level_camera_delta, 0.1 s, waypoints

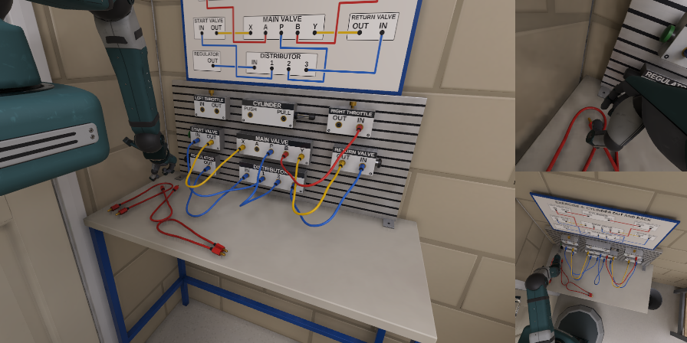R -335 417 896, -36 92 18, 45 1 89, 13, tips 18 27 106, 17 67 108, 6 44 74. Camera 466, 1 39 92, 100 -2 0

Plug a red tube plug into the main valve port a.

R500510499501500500499t500500500i500499501m500500500
